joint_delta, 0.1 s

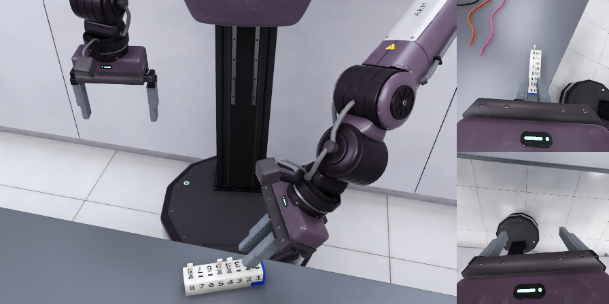R joints 127 53 -120 127 -78 17 160, 388 -215 909, 0 0 -100, 0 -100 0, 110. L joints 103 23 -124 72 -29 31 80, 635 23 853, 13 -56 -82, -97 -22 0, 16. Torso joints 634. Camera 1034 7 1396, -75 -3 -66, -5 100 1

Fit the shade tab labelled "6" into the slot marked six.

L500501500500500500500484
